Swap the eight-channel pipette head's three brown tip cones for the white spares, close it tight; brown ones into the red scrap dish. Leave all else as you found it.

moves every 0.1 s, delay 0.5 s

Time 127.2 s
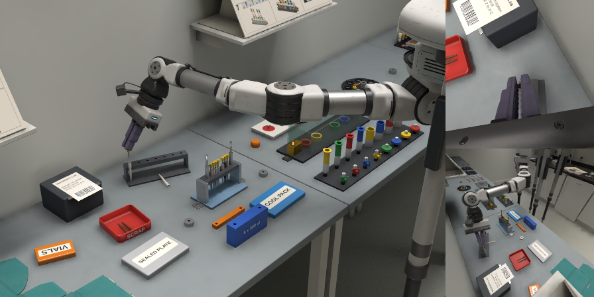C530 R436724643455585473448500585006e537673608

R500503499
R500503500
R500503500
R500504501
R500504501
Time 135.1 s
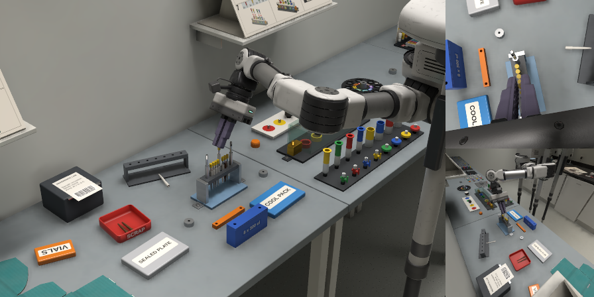C530 R498717631463584461427500569006e554659571

R501506499
R500506500
R500506500
R500505500
R500506500
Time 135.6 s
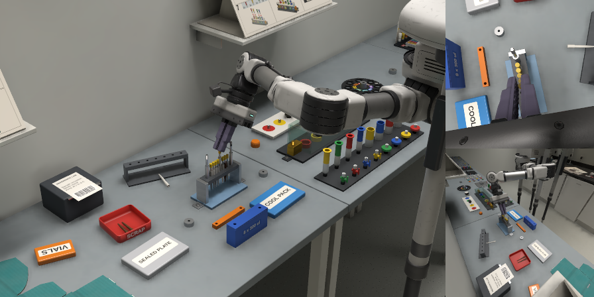C530 R499719631463584461427499569006e555659571

R500500500
hold
hold
hold
hold
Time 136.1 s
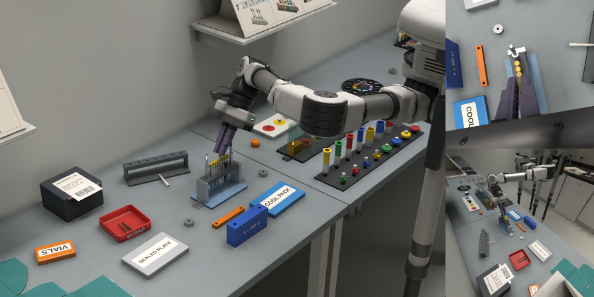C530 R499722631462584461427499569006e554661571

hold
hold
R500499500
R500497499
R499498499
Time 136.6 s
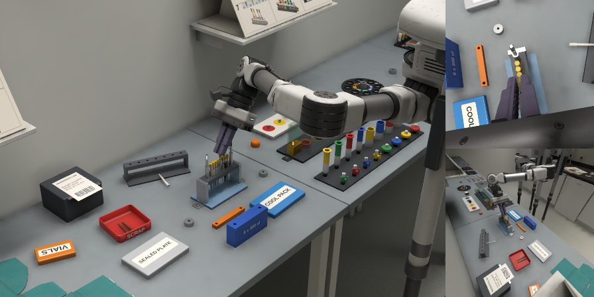C530 R499722631463584461427500569006e554661571

hold
R500503500
R500505500499500500500
R500506500
R500500500500500500500
hold
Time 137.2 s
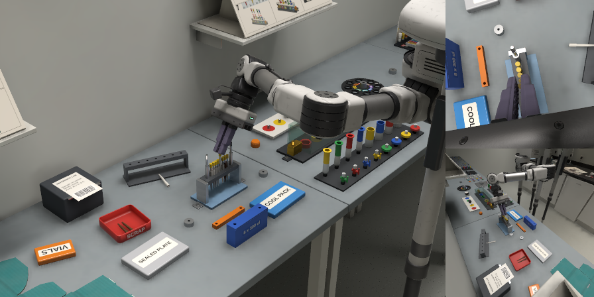C530 R498721631463584461427499569006e555661570

hold
hold
hold
hold
hold
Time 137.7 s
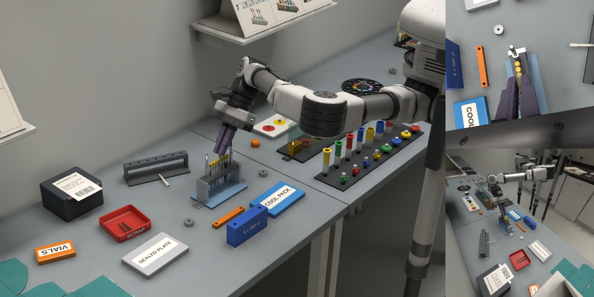C530 R499722631462584461427500569006e554661571

R500498501
R501497501
R501499501
hold
R500504500
R500505500
R500506500
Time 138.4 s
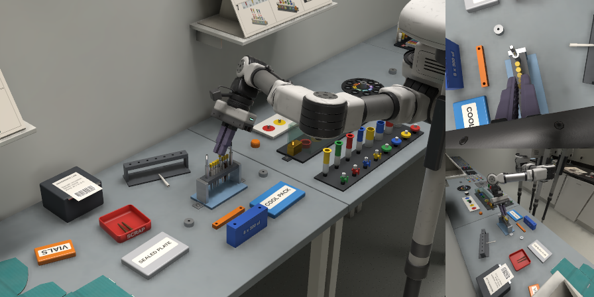C530 R498722631463584461427500569006e554661571

R500506500
R500506500
R500506500
R500505500
R500504500
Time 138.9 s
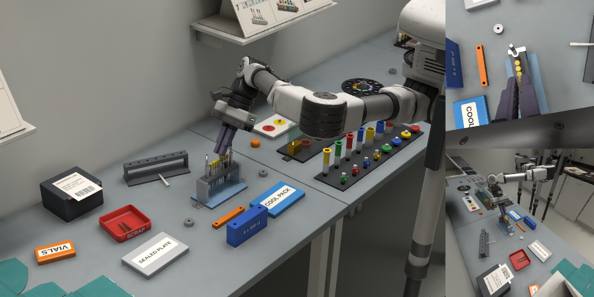C530 R499722631463584461427500569006e554662571

R500503500
hold
R500501500
R500500500
hold
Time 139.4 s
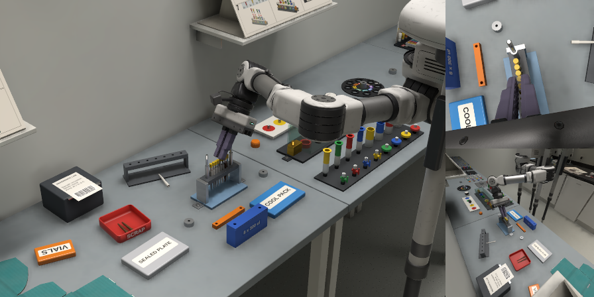C530 R499725631463584461427500569006e554663571

hold
hold
hold
hold
R500500500500500500510
R500500500500500500508
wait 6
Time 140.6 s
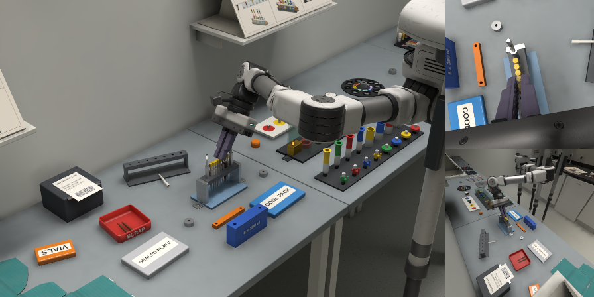C530 R499726631463584461427500569006e554664571

R500496500501499499500
R499489499503499499500
R495479497511496499500
R489472497521493497514
R478473499531490495500e515516479
R466478504538487493500e509528485
R454488510541484490500
R448499514542483487500
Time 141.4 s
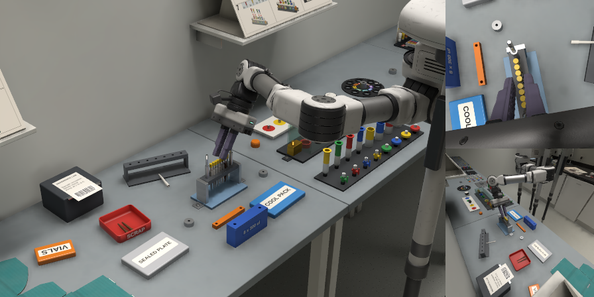C530 R499724631464585462427499568014e554663570

R450513516542482485500e485544518
R456524515541482483500e488546520
R465534515539483482500e491550522
R473542514535485482500e494550524
R483546511527489485500e497543521
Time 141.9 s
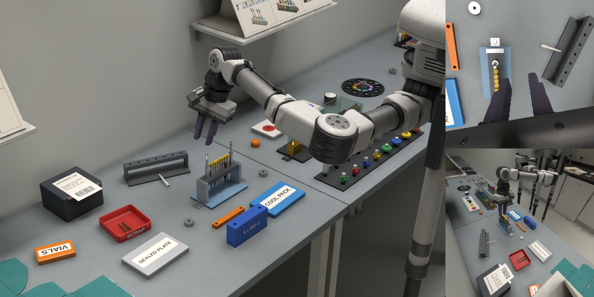C530 R485712632477597507414476545028e558674563

R490545508518493489500
R495540505509496495500
R498536502
R500527501
R501518500
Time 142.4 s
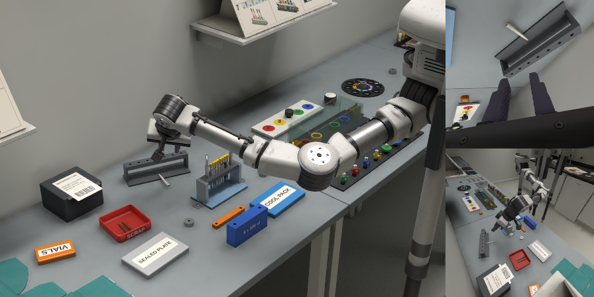C530 R465725640494576565401490502028e553697574

R500508500
hold
R500500500
hold
hold
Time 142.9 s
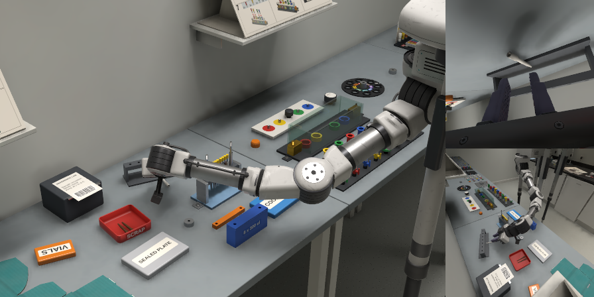C530 R462744642496564577400500494028e553710580

R501502500
R501503501
R502505501
R502505501
R501505500
R500504500
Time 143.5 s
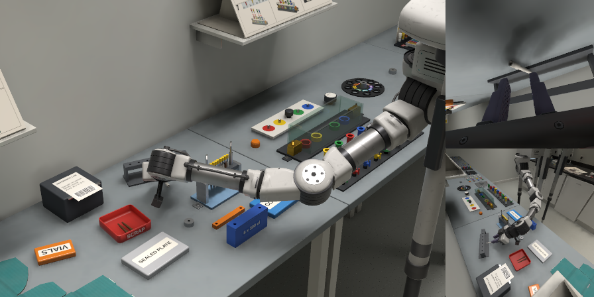C530 R462746642495564576400500494028e553711580

R500505500
R500505500
R500505500
R500505500
R500505500
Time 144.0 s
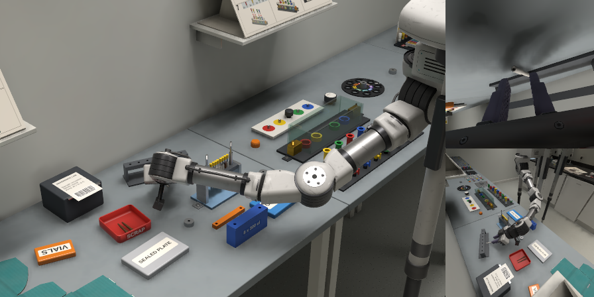C530 R463748642495564576400500494028e554712580

R500505500
R500504500
R500500500
hold
hold
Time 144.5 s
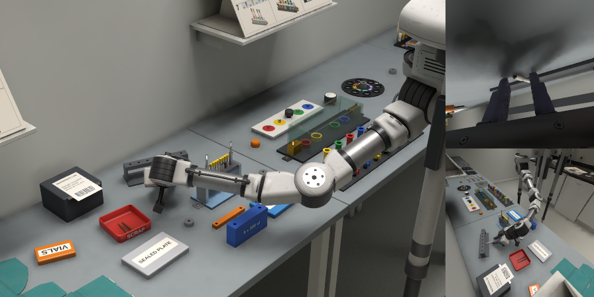C530 R463751642496564576400500494028e554713581

hold
hold
hold
R500500500500500500494
hold
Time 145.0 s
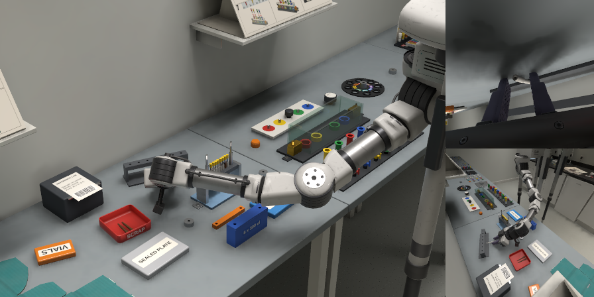C530 R463751642496564576400500494028e554713581

hold
hold
R500500500500500500494
hold
R500500500500500500494
hold
R500500500500500500497
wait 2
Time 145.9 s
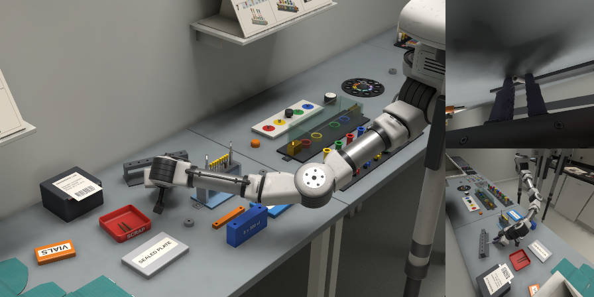C530 R463751642496564576400500494016e554713581

hold
R500497499500500500497
R500492498
R500483497
R500475497
R500466497
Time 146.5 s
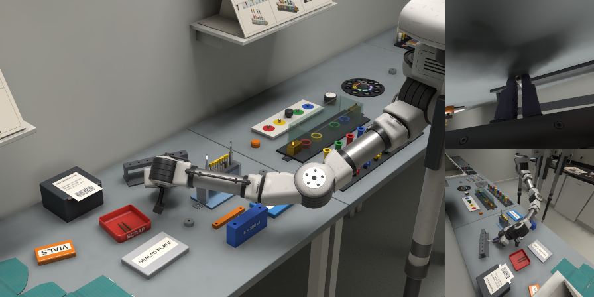C530 R463751642496564576400500494008e554713581

R500460499498501502500
R501460503490503509500e497476488
R500463507482506517500e498471486
R500469510471511525500e497464487
R500474512462515530500e494458492
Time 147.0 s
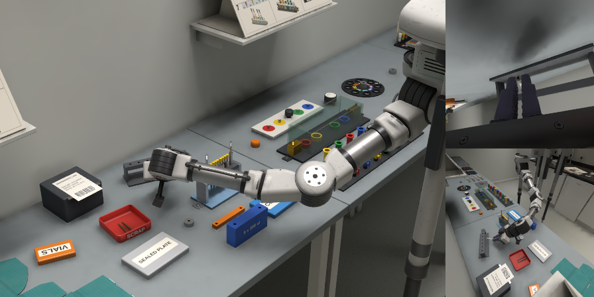C530 R463744641496564576400500494007e554711580

R499477514456519531500e490450500
R498479515453520529500e487448510
R498485517450521525500e483447523
R497490519449520522500e480451536
R496498520450518517500e479460547
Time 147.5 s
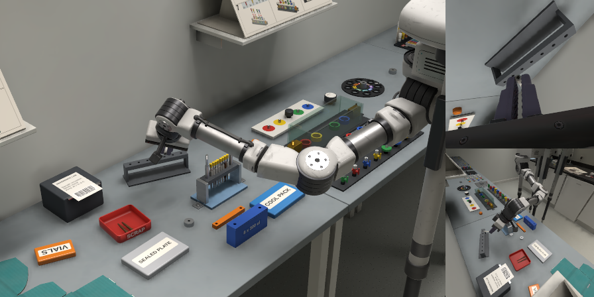C530 R463725644483582555404473510007e553699574

R496505520454515513500e481470552
R497511516465510508500
R498516510478506505500
R499516504490502502500
R499514501
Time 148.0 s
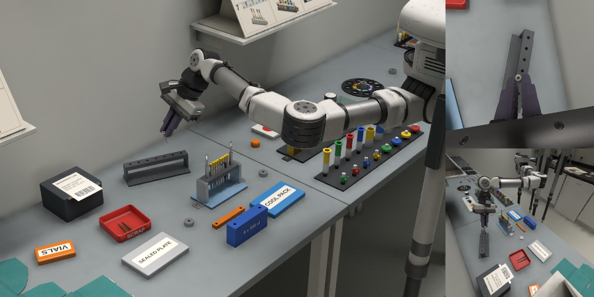C530 R462718652449586491435469570007e546673582

hold
R500503500500500500500
hold
hold
R501501500500500499500
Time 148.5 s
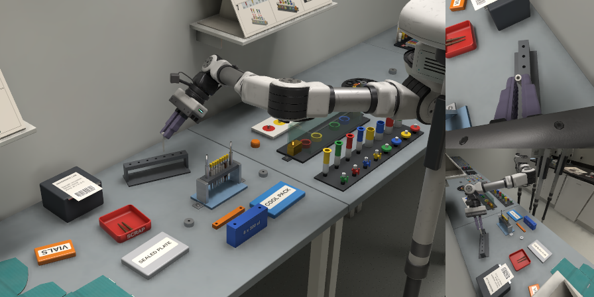C530 R461724658437569463448499585007e539667601

R501502500
R500503500501500498500
R500504500501500498500
R500505499
R500506499
R500506500
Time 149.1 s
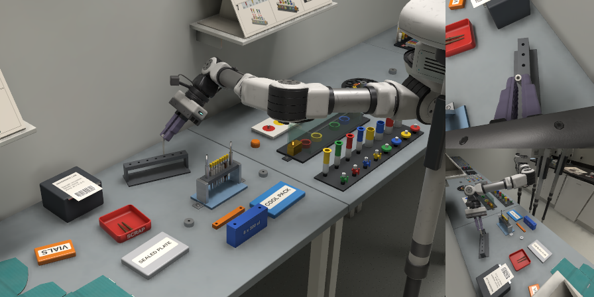C530 R461725658438569463448499585007e539668601

R500505500
R500505500
R500506500
R500506500e500499501
R500506500
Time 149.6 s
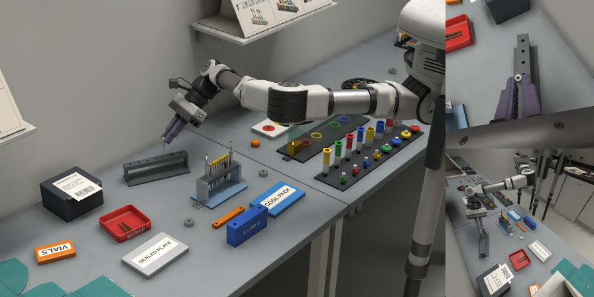C530 R461728657439570463448499585007e539669601

R500505500
R500506500
R500506500
R500506500
R500506500
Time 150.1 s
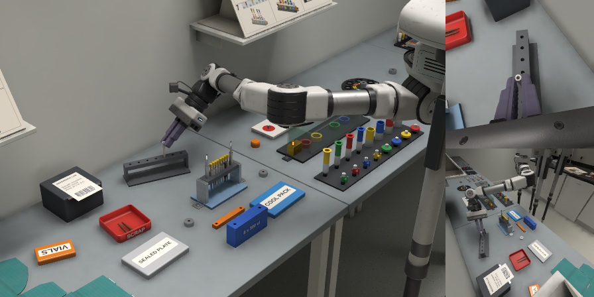C530 R461731657439570463448499585007e538670601

R500506500
R500505500
R500505500
R500505500
R500506500
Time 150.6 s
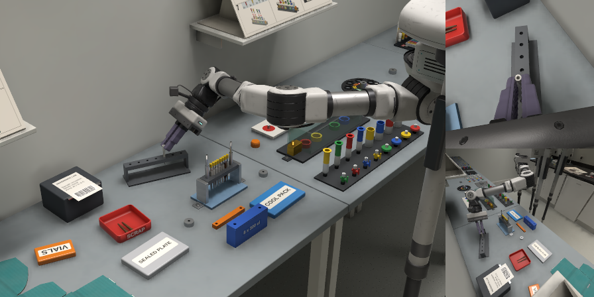C530 R461734658439570463448499585007e538672602

R500506500
R500505500
R500503500
hold
hold
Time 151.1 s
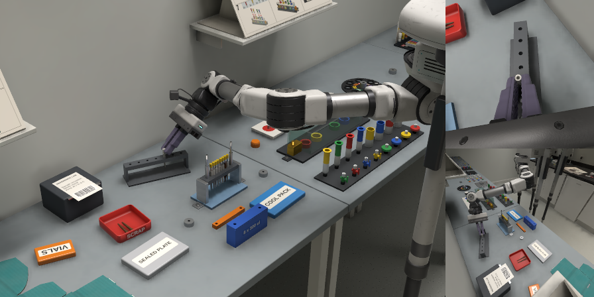C530 R461736658439570463448499585007e538673602

R500501500500500499507
hold
hold
hold
hold
hold
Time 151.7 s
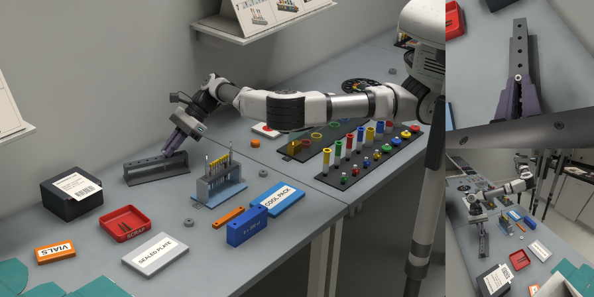C530 R461738658439570463448499585007e538675602

R500494499
R501487499
R502474498502499499500e502485495
R505464496503498498500e504477492
R511457491504496497500
R519458488505495495500
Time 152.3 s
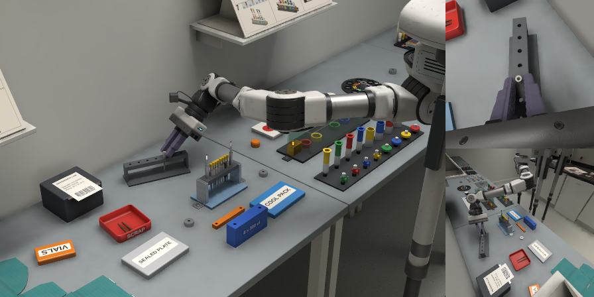C530 R461738658440571463448500585014e538675602

R526465483505494494500
R532475481505494494500e512485474
R536486479504494495500e513489473
R539494478503494495500e513493474
R540500478503493495500e514497473
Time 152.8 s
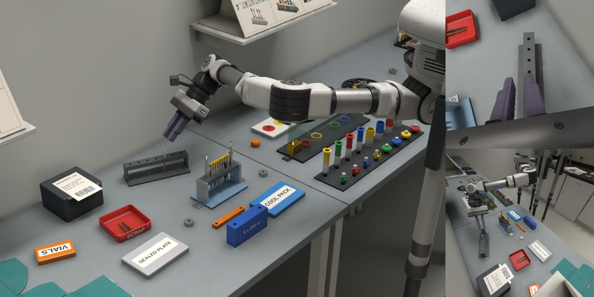C530 R464722655443574464444498583014e540667599

R540501478503493495500
R540502478503494495500e516496474
R538504480502494495500e517486478
R531509484501495496500e514487484
R523515488501496497500e509498488
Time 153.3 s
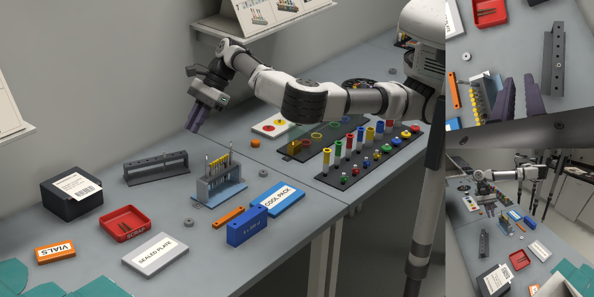C530 R481713645454582465436497577014e546660585

R513520493e503508493
R505523497e499511497
R501519500e498509499
R500513500
R500506500
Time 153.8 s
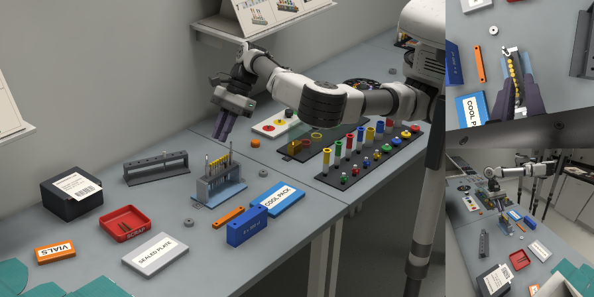C530 R499715635463586464429499570014e554656573

hold
hold
R500502501
R500504501
R500505501
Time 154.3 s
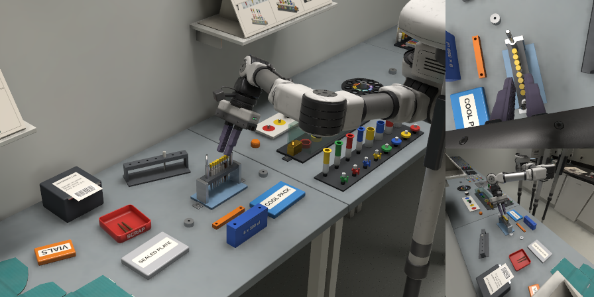C530 R502724634465586464428500569014e554660571

R501505500
hold
hold
R500500500
R500500500500500500486
hold
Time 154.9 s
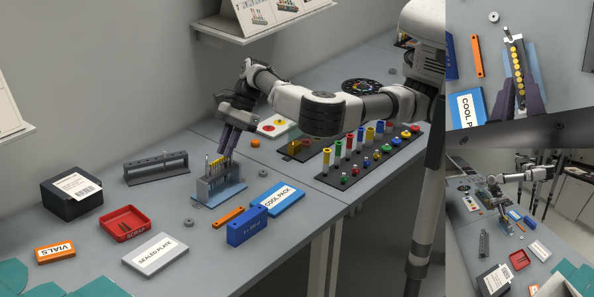C530 R502725634465586464428500569014e554661572

hold
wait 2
R500500500
hold
hold
R500497500
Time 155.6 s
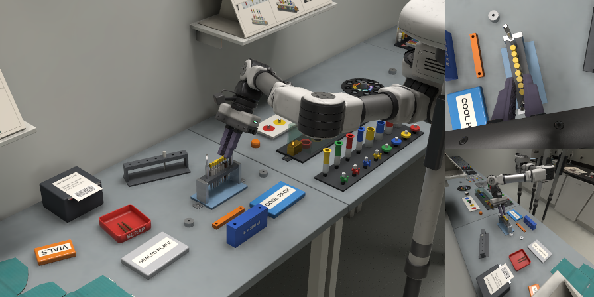C530 R502726634465586464428499569007e553662571

R500492500
R500487500
R500484500
R500485500
R500489500
R500494500e501494501
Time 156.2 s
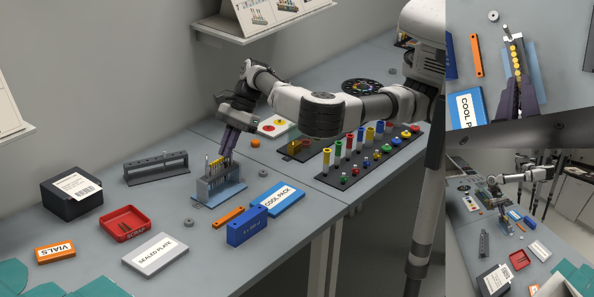C530 R502725634465586464428500569006e553662572

hold
hold
hold
R500494500
R500485500
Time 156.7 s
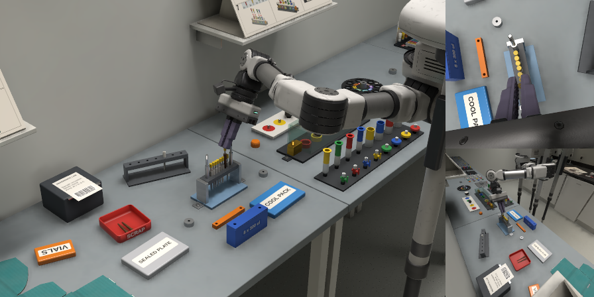C530 R502719634465586464428500569006e554659571

R497473500
R493465500500499500500e504482502
R483462498502498500500
R473466495505497502500
R463476488511492504500
R458487479518487507500e507512485
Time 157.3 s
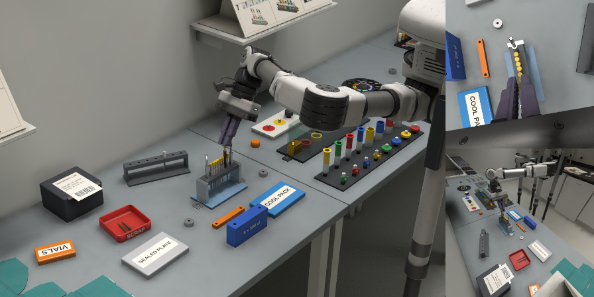C530 R502716634465586464428500569006e555657571

R458498469525482508500e513523474
R462506462528480509500e518532468
R468514456530478507500e522540466
R472519453531478506500e525544467
R475521451531478504500e526546471
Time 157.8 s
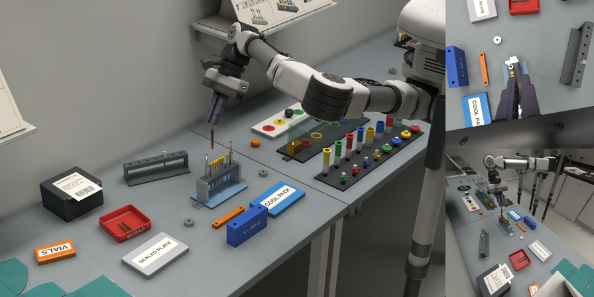C530 R492699632465588469424493565006e556652572

R477522451531478502500e522545479
R478524453532478499500e517544487
R479526456532479497500e514543493
R481533461532480496500e511543498
R484540466531481495500
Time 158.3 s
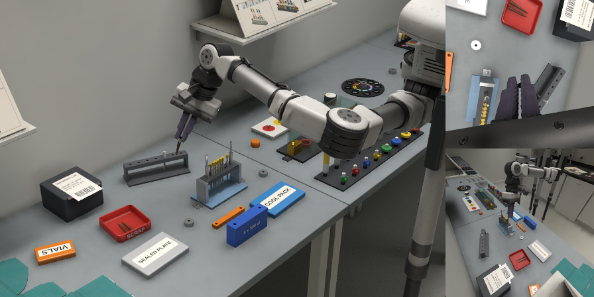C530 R473703613460592500411461523006e565668557

R487545471530482493500
R489547477528484492500
R492544484522488493500
R494538489514493495500e499518510
R497527495506497498500
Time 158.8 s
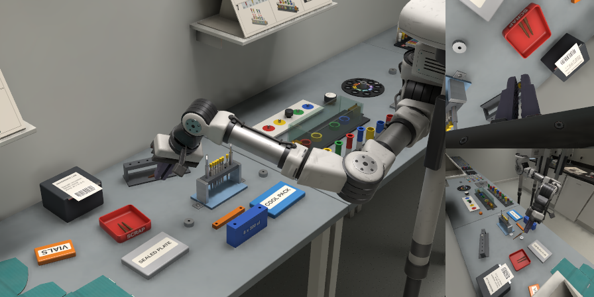C530 R462716590456583534412467466006e573691551

R499517498
R500508500
R500503500500500500500
hold
hold
